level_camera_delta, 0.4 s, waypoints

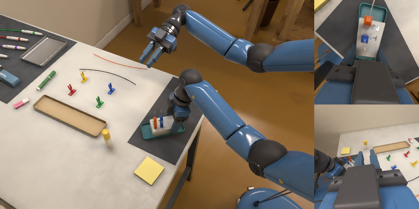R -57 600 672, -59 33 -74, -80 -13 58, 22. L 30 799 548, -25 97 -6, -22 0 98, 59. Camera 1683, -2 78 62, 100 3 0

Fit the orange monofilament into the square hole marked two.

R500500500 L500500500500500500523
